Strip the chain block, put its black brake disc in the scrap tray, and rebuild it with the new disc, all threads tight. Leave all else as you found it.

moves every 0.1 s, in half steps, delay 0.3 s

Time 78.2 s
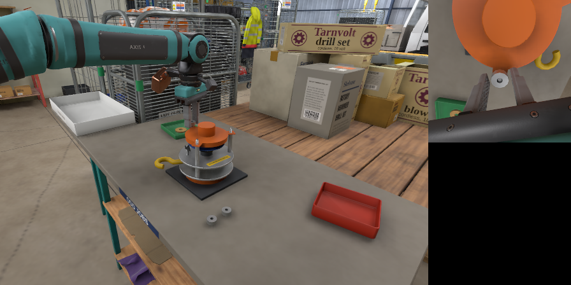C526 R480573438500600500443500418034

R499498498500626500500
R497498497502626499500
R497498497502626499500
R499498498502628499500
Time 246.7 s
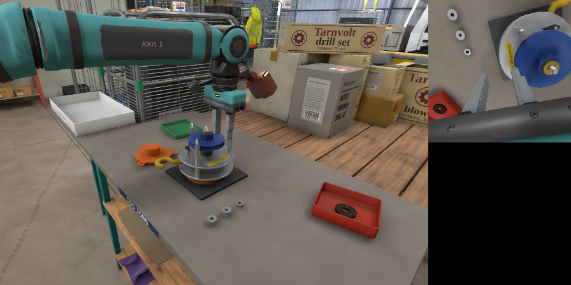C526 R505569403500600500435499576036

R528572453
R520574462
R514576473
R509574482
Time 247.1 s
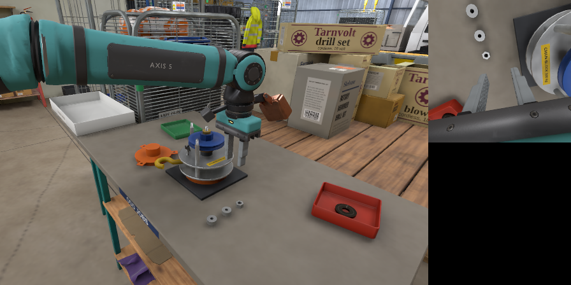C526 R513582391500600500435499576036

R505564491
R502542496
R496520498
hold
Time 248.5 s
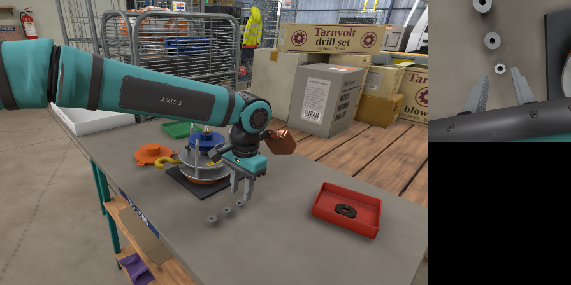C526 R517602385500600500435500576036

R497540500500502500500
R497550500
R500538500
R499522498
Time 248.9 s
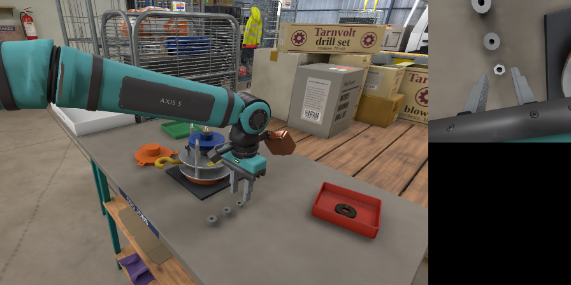C526 R516604385500600500435500576036

hold
hold
hold
R498498501500500500464
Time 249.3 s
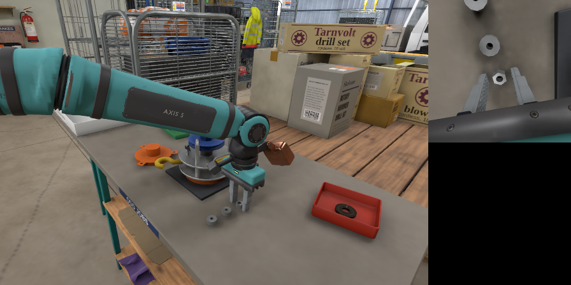C526 R517611385500600500435500576036

hold
hold
hold
hold
hold
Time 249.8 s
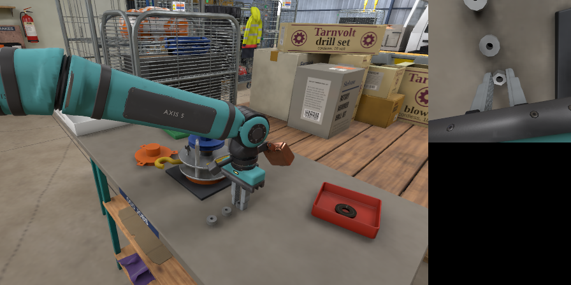C526 R517611385500600500435500576018

R496474501
R494448505
R487424513
R482414523
R474406537
R469404550500496500500
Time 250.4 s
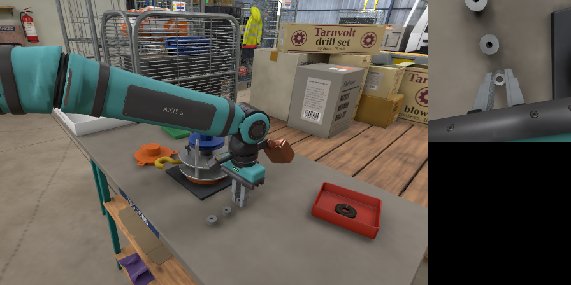C526 R516607385500600500435500576017

R464410556500474500500
R464422556500448500500
R466434549500414500500
R469444544500388500500
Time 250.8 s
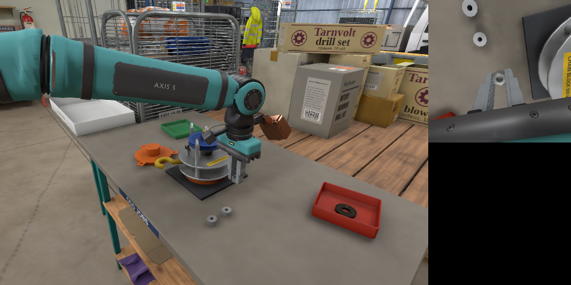C526 R513591391500600500435500576017

R471452540501374502500
R472454541501370502500
R472456541501368502500
R472456541500368500500
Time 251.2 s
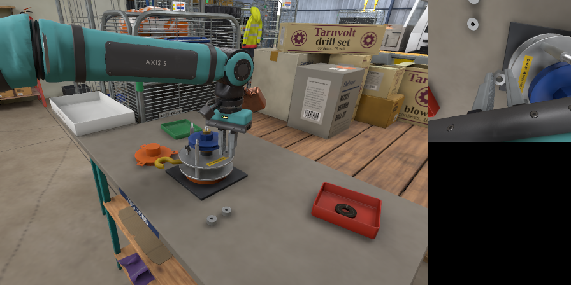C526 R507579401501600499407501537017

R472458541500368500500
R471458543498368501500
R469460544498368501500
R470464546498368501500
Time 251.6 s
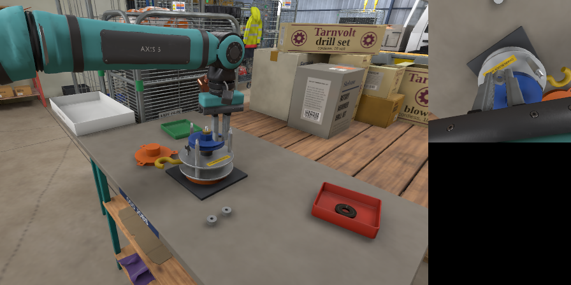C526 R502571409501600500410501456017

R469474547500370500500
R470488546500372500500
R476510533498386501500
R486526517498406501500
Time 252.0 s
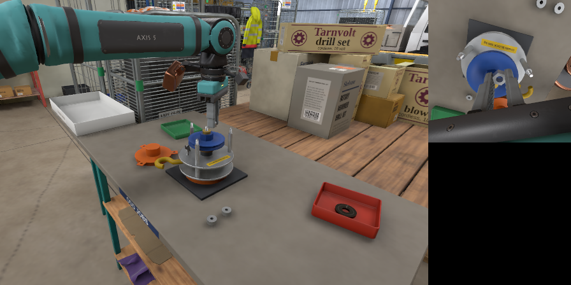C526 R497564417501600500474500404017

R494524505498442501500
R497510500
hold
hold
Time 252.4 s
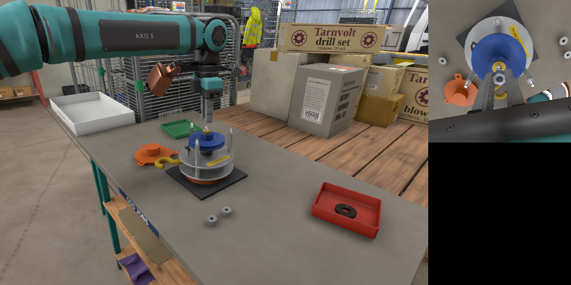C526 R493565424500600500545500411017

hold
hold
hold
R500498497
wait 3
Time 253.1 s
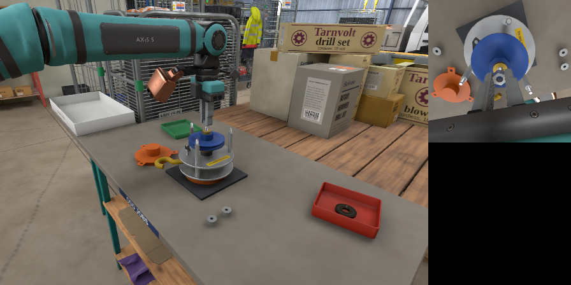C526 R492566424500600499555499417017

R499508498
R499518498
R499516498
hold
R497498497
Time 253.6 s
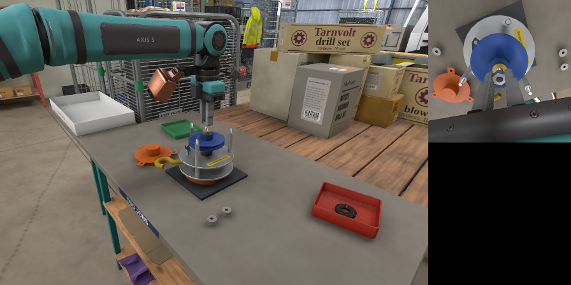C526 R493567424500600499555500416017

hold
hold
R499504498
R499508498500506500500
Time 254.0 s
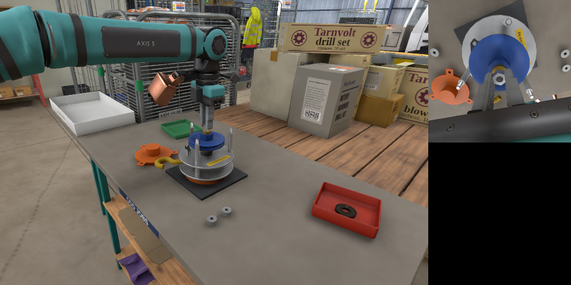C526 R493569424500600499555499416017

R499508498502544499500
R499502498502588499500
R499500498500618500500
R499500498500626500500
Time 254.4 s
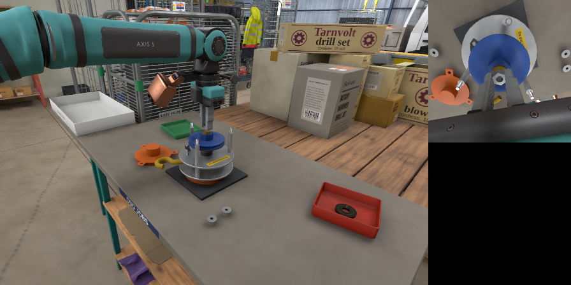C526 R493570424500600500554500416017

R499500498502628499500
R499500498502628499500
R499500498502628499500
R499500498500628500500
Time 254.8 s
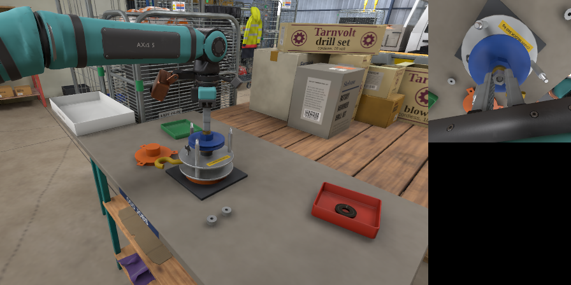C526 R493570424500600500494500400017

R499500498500628500500
R499500498502628499500
R499500498502628499500
R499500498500628500500
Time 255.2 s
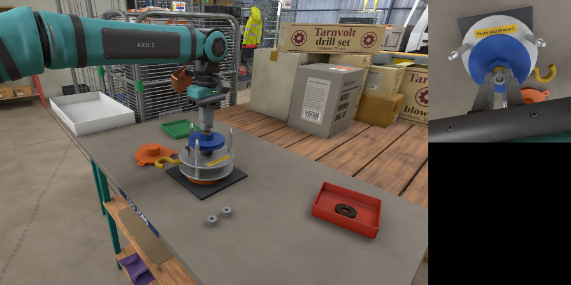C526 R493570424500600500423500436017

R499500498500628500500
R499500498499628498500
R499500498499628498500
R499500498500628500500
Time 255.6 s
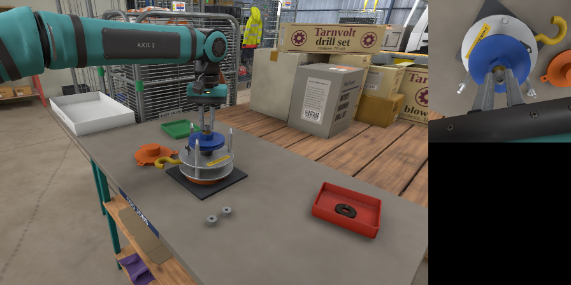C526 R493570424500600500401500511017

R499500498500628500500
R497500497499628498500
R497500497500628500500
R497500497500628500500
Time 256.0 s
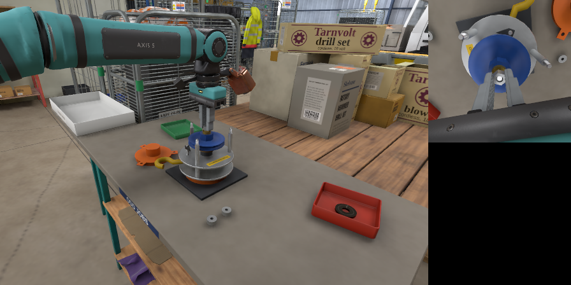C526 R493570424500600500440500580017

R499498498500626500500
R499498498500626500500
R499498498500628500500
R499498498500628500500
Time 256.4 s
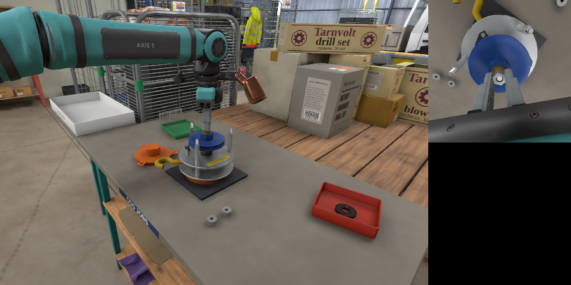C526 R493570424500600500517500598017

R499498498500626500500
R499498498500626500500
R499498498500626500500
R499498498500626500500
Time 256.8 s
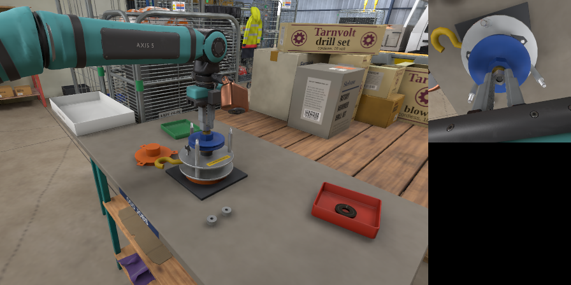C526 R493571424500600500584500555017

R499498498500626500500
R499498498500600500500
R499498498500556500500
hold
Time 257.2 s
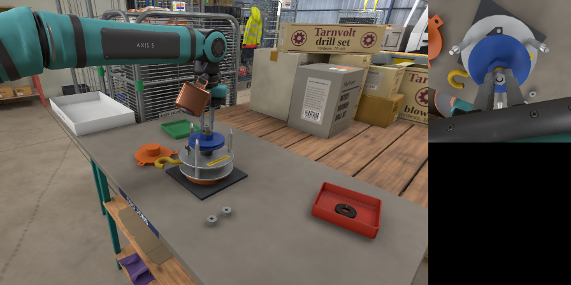C526 R493571424500600500598500478017

hold
hold
R499498498500496500510
R499498498500482500500
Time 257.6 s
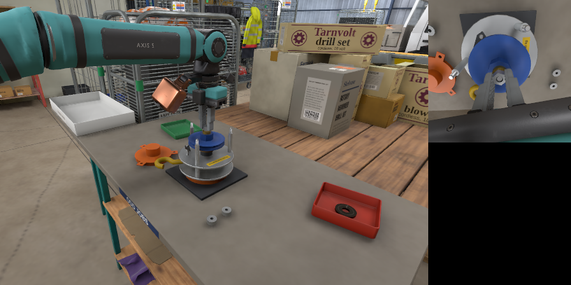C526 R493571424500600500578500438017

R499498498500444500500
R499496498500406500500
R499496498500380500500
R499498498500372500500
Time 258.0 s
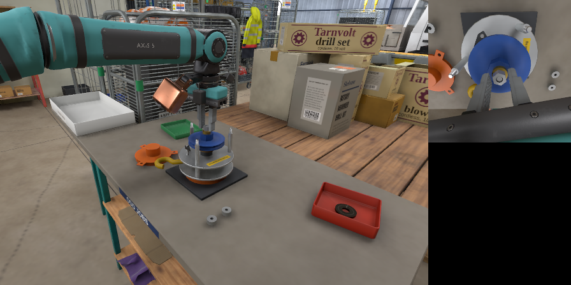C526 R493571424500600500582500443027

R499498498500372500500
R499498498500372500500
R499496498502372499500
R499498498502372499500
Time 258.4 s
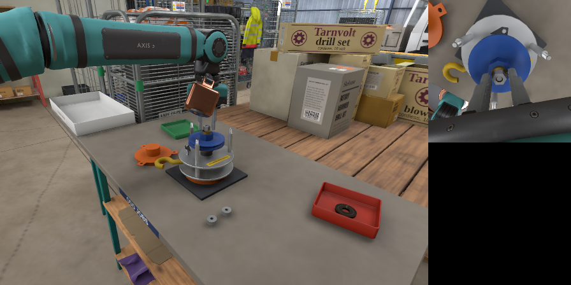C526 R493571424500600500599500514027

R497498497502372499500
R497498500499372498500
R497496500500372497500
R497496500502372499500
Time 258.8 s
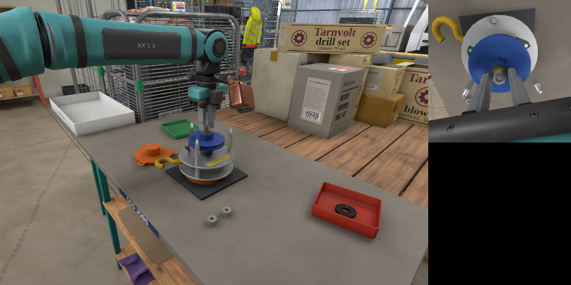C526 R493571424500600500558500582027

R497498497500372500500
R500498497500372500500
R499498498500372500500
R499498498501372502500
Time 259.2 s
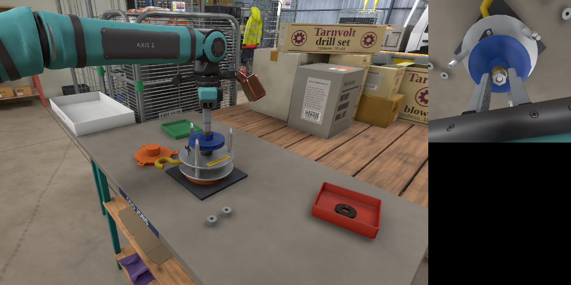C526 R493570424500600500479500598027

R499498498501372502500
R499498498500372500500
R499498498500372500500
R499496498500372500500
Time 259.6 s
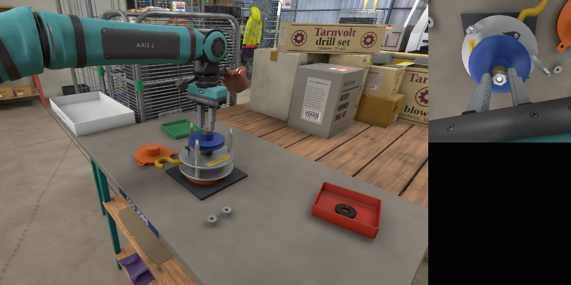C526 R492571424500600500414500552027

R499498498501372502500
R499498498501372502500
R499498498500372500500
R499498498500372500500
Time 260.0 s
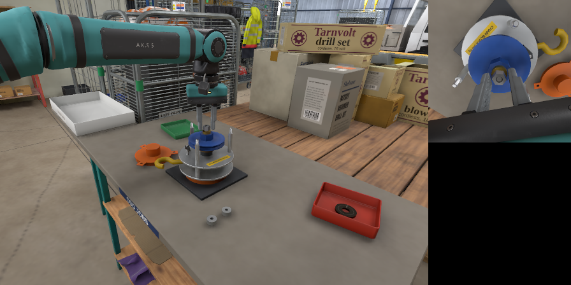C526 R493571424501600500404501473027

R499498498500374500500
R499498498498406501500
R499496498498450501482
R499498498498488501500
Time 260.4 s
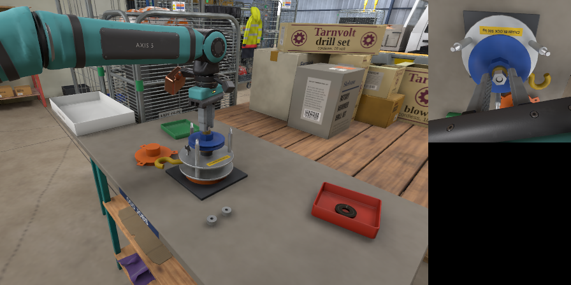C526 R493571424501600500454501411027

R499498498500510500500
R499498498500548500500
R499498498500588500500
R499498498500618500500
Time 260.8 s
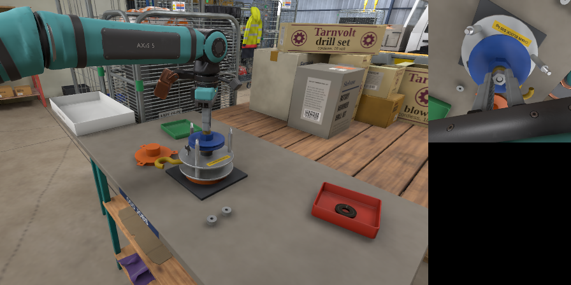C526 R493571424500600500484500401018

R499498498500628500500
R499498498500630500500
R499498498500628500500
R499498498500628500500
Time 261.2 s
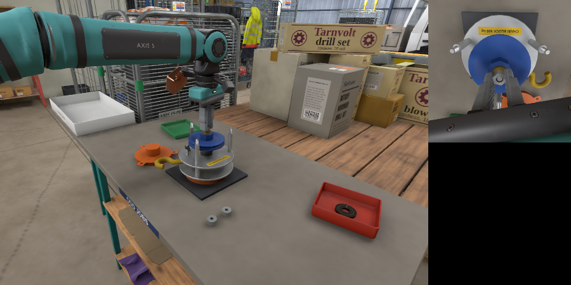C526 R493571424500600500434500425018

R499498498500628500500
R499498498500628500500
R499498498500628500500
R499498498500630500500
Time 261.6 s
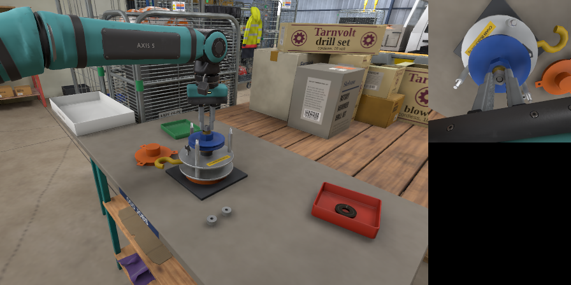C526 R493571424500600500400500497018

R499498498500630500500
R499498498500628500500
R499498498500628500500
R499498498500628500500
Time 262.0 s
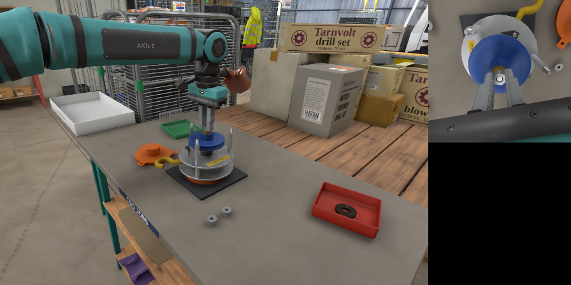C526 R493571424500600500430500571018

R499498498500630500500
R499498498500628500500
R499498498500628500500
R499498498500628500500
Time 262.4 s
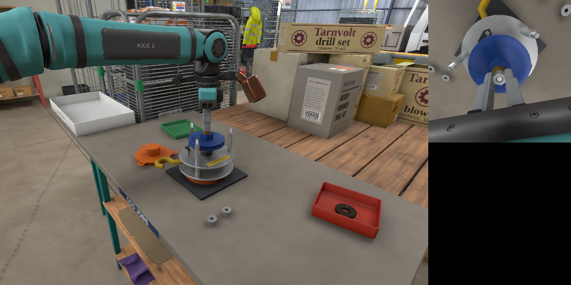C526 R493571424500600500504500600018

R499498498500630500500
R499498498500630500500
R499498498500628500500
R499498498500628500500
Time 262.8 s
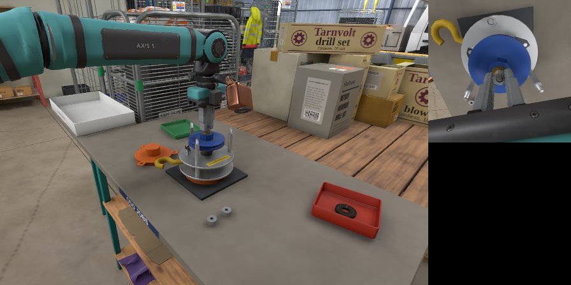C526 R493571424500600500576500565018

R499498498500628500500
R499498498500628500500
R499498498500600500500
R499498498500556500500
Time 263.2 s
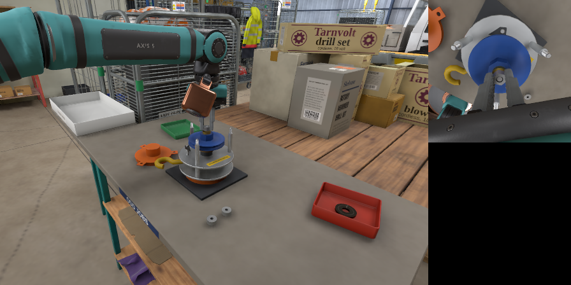C526 R493571424500600500599500488018

hold
hold
R499498498500500500500
R499498498500500500510
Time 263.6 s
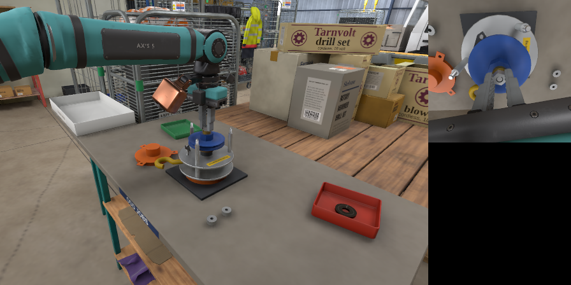C526 R493571424500600500578500438018

R499498498500496500500
R499498498500490500500
R499498498500462500500
R499498498500422500500
R499498498500388500500
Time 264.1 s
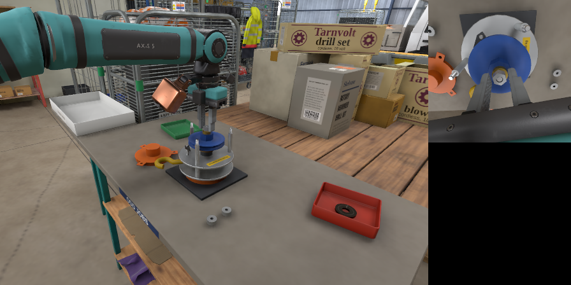C526 R493571424500600500579500438028

R499496498500374500500
R497496497500370500500
R499496498502372499500
R499498498502372499500
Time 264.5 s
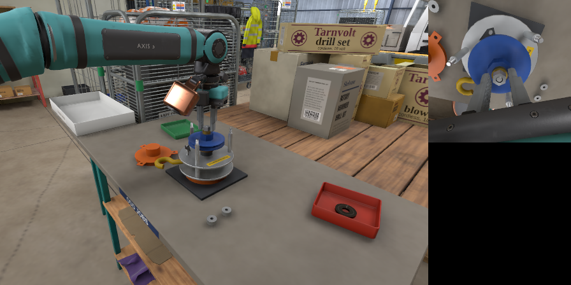C526 R493571424500600500597500475028

R499498498500372497500
R499498498499372498500
R497498500499372498500
R497498500500372500500
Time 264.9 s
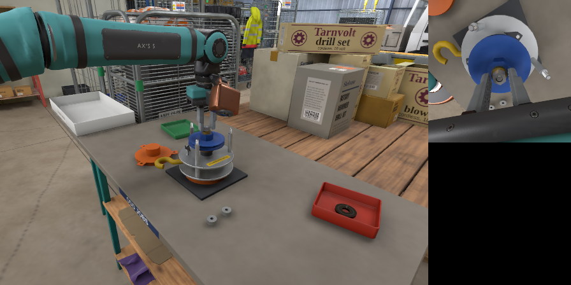C526 R493571424500600500584500554028

R499498498502372499500
R497496497502372499500
R499496498502372499500
R499498498500372500500
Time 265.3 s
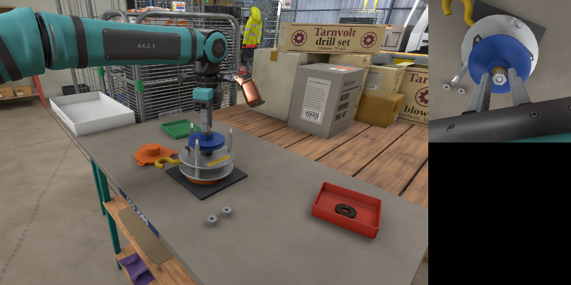C526 R493571424500600499518501598028

R499498498500372500500
R499498498500372500500
R499496498501372502500
R499498498501372502500
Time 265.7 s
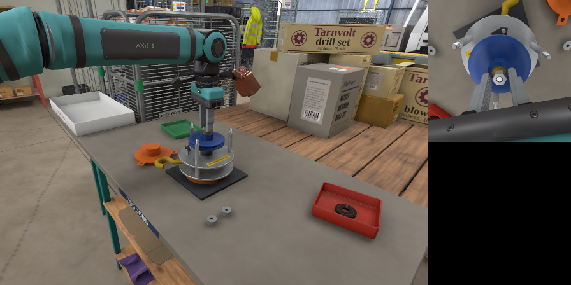C526 R493571424501600500441501580028

R499498498500372500500
R499498498500372500500
R499498498500372500500
R499498498498372501500
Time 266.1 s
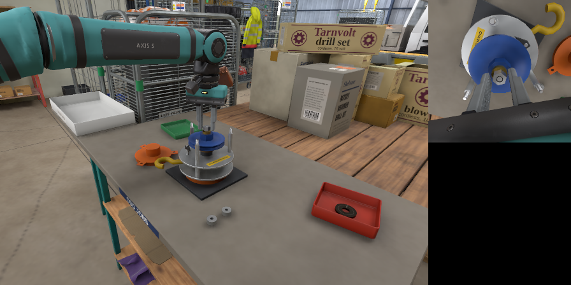C526 R493571424500600500401500511028

R499498498498372501500
R499498498500372500500
R499498498500390500500
R499498498500432500500
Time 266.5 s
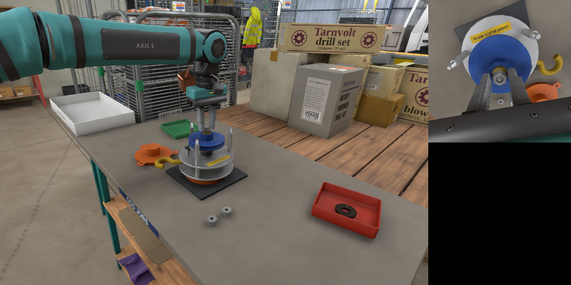C526 R493571424501600500424501435028

R499498498498474501482
R499498498498502501500
R499498498500532500500
R499498498500572500500
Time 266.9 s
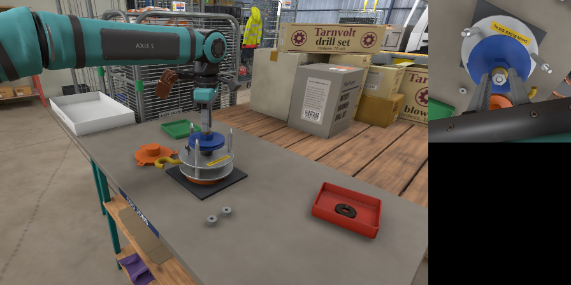C526 R493571424501600500483501402028

R499498498500608500500
R499498498500626500500
R499498498500628500500
R499498498500628500500
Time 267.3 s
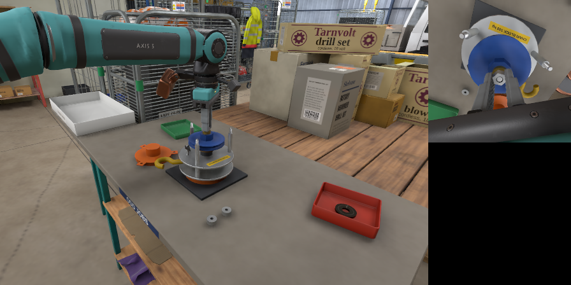C526 R493571424500600500467500406018

R499498498500628500500
R499498498500628500500
R499498498500628500500
R499498498500630500500
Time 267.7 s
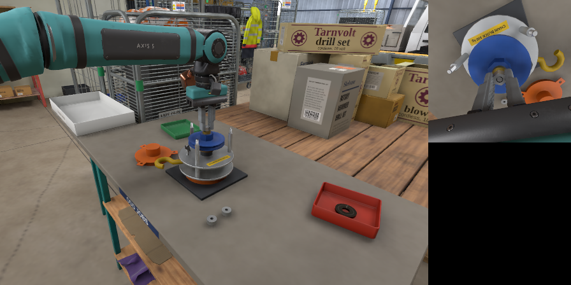C526 R493571424500600500409500459018

R499498498502630499500
R499498498502628499500
R499498498502628499500
R499498498502628499500
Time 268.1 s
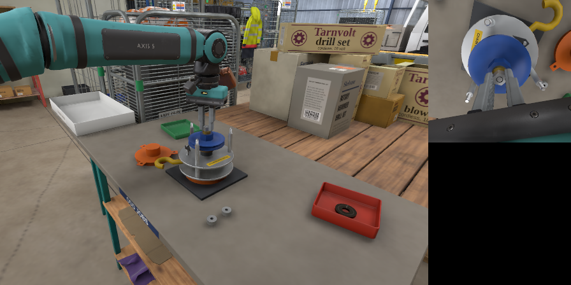C526 R493571424500600500408500539018

R499498498502628499500
R499498498502628499500
R499498498502630499500
R499498498500630500500
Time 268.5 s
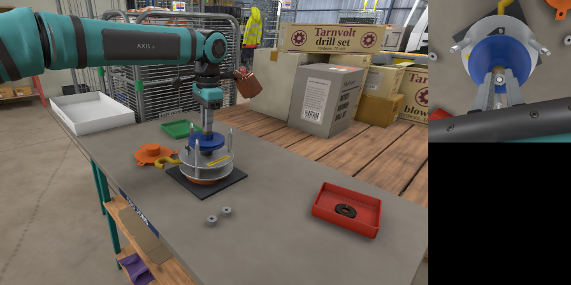C526 R493571424500600500466500594018

R499498498500628500500
R499498498500628500500
R499498498500628500500
R499498498500630500500
